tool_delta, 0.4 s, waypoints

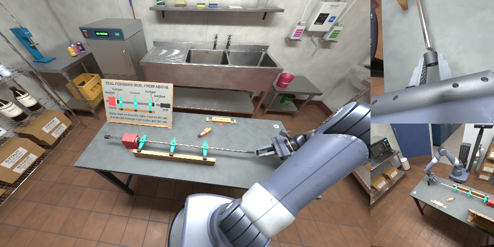R 408 602 329, -70 71 9, 12 0 99, 24. Base. Head 8 48. Camera 1526, 0 74 67, 100 0 0

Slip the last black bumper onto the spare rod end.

R496499506500500500477 B500500500
